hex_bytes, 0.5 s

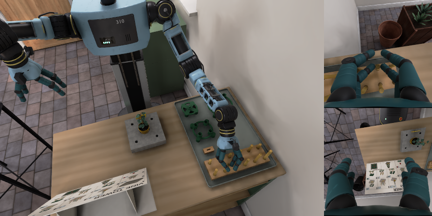R -441 505 453, 0 100 0, 99 0 16, 112, tips 19 -66 131, 19 66 131, -19 66 131, -19 -66 131. L 231 833 295, 8 71 -70, -99 0 -11, 12, tips 18 13 132, 19 -14 131, -19 -14 131, -19 14 131. Base. Camera 951, -5 81 59, 100 6 0

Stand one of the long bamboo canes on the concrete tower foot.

8008008008008008000008008008008008008008008008008008008007FE805804800800800FFF8007AB7F48008648008007F37FA8008007F8800800800
